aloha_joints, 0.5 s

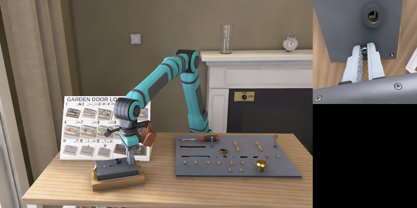R joints 26 18 86 0 76 -142, 758 -334 76, -1 0 -100, -90 -44 1, 10. Camera 1789 -126 681, -94 -9 -33, -8 100 -3
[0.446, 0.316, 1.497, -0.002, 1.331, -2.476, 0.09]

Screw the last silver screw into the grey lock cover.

[0.446, 0.314, 1.499, -0.001, 1.325, -1.252, 0.00]
